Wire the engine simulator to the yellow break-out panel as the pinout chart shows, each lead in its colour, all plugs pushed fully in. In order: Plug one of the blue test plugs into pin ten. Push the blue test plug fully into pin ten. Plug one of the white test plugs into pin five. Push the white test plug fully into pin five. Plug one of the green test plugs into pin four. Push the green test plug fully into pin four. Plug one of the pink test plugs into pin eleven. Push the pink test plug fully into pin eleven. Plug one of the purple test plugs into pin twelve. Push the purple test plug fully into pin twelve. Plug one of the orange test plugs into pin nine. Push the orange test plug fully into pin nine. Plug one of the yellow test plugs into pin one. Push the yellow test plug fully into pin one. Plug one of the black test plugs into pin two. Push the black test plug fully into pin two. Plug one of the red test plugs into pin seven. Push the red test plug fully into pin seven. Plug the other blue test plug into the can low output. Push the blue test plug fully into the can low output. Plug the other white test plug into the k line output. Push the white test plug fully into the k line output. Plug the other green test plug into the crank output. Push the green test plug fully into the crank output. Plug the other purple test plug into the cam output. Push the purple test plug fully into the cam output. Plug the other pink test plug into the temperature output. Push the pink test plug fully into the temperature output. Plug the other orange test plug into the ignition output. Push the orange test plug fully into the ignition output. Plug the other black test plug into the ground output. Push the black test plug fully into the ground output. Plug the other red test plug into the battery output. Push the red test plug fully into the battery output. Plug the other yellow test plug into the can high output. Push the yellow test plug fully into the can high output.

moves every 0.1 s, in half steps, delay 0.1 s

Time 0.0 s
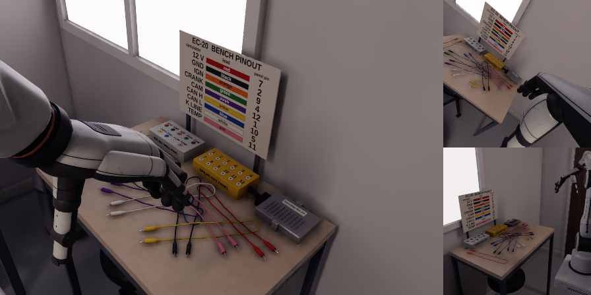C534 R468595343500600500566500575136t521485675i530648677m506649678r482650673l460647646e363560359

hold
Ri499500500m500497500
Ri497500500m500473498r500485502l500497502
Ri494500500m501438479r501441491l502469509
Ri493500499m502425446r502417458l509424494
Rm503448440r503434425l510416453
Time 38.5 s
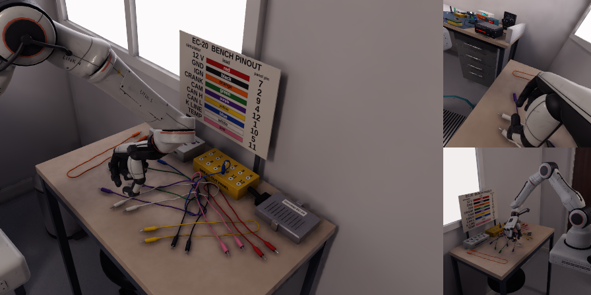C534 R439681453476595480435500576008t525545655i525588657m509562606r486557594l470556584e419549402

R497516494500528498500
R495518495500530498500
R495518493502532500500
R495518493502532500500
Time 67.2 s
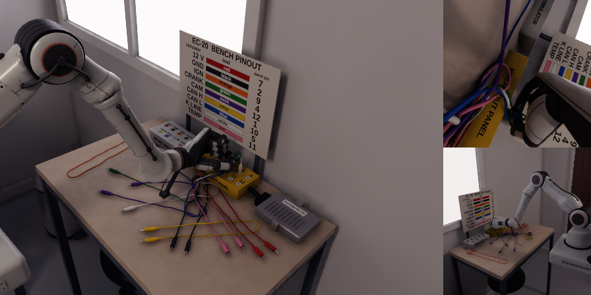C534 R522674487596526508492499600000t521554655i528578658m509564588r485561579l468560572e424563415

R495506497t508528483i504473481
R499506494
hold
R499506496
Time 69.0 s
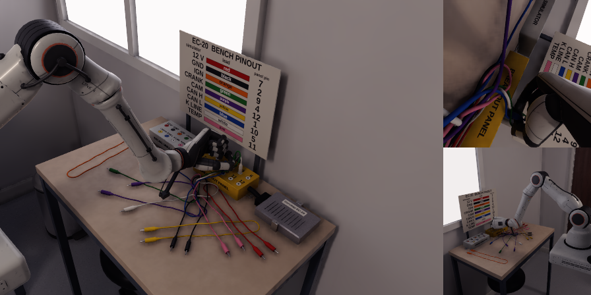C534 R522674487596526508492499600000t519554655i526578658m509564589r485561579l468560572e424564415

R498500502
R498502500t508525485i505475483
R500504500t509528484i506473481
hold
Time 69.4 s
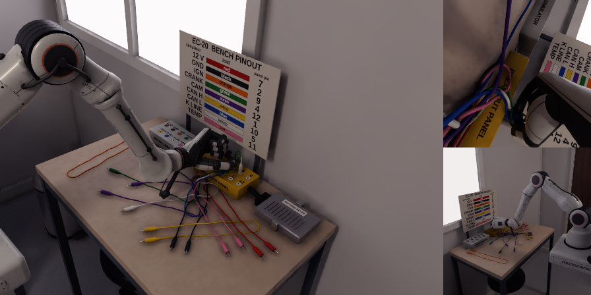C534 R522674488596526508492499600000t519554655i526578658m509564589r485561579l468560572e424564415

R498504498
R499500496
hold
hold
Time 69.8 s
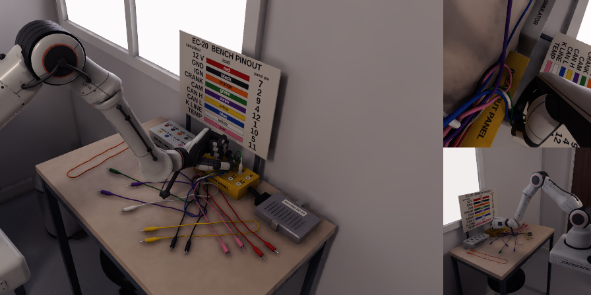C534 R522674488596526508492499600000t519554655i526578658m509564589r485561579l468560572e424564415

R500502498
R500504498
hold
R499504496
R499502494
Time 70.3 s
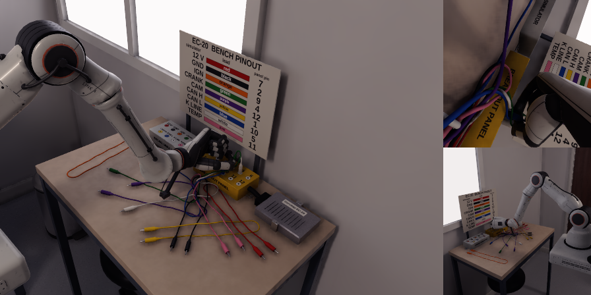C534 R522674488596526508492499600000t519554655i526578658m509564589r485561579l468560572e424564415

hold
hold
R499504496
hold
R499506496
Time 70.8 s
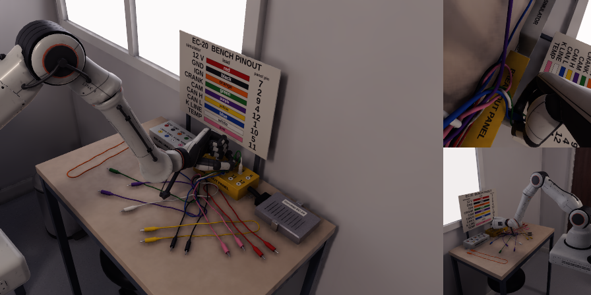C534 R522674488596526508492499600000t519554655i526578658m509564589r485561579l468560572e424564415

R499504494
R496502491
R497502494
R500504498
hold
